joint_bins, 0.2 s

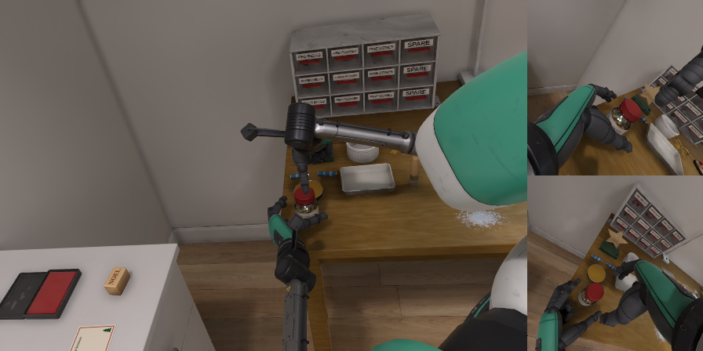R joints 67 23 -53 87 19 -111 87, 605 -160 154, 1 1 -100, 63 -78 0, 83, tips 14 -2 124, 24 96 125, 6 95 125, -10 40 64, -21 38 57. L joints 40 7 -52 68 -21 -10 130, 617 -138 50, 26 -93 -26, -96 -27 -1, 94, tips 15 8 124, 24 -101 126, 7 -101 125, -10 -40 66, -21 -39 60. Torso joints 220. Camera 15 324 771, 66 -42 -62, -63 -76 -16

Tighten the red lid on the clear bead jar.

138 140 118 145 146 118 139 223 128 128 128 128 127 128 128 128 128 128 128 129 128 128 129 131 156 116 156 133 119 144 250 128 128 128 128 128 128 128 128 128 128 128 128 128 128 128 128
